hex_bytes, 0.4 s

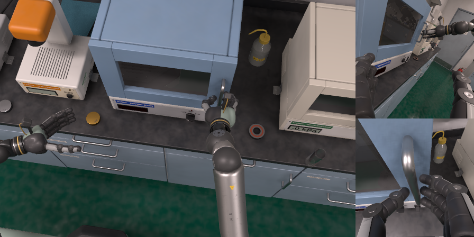R 134 1081 526, 9 55 83, 99 5 -14, 17, tips 0 -18 145, 23 17 146, 0 17 146, -23 17 146. L -337 1098 424, 95 7 31, 32 -32 -89, 126, tips 0 76 145, 23 -74 147, 0 -74 147, -23 -74 147. Camera 1378, 0 92 39, 100 0 0

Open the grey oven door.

7FB809808808816806F8E8008458008007B78018007C98018007B98018007FF7FF800800800000800800800800800800800800800800800800
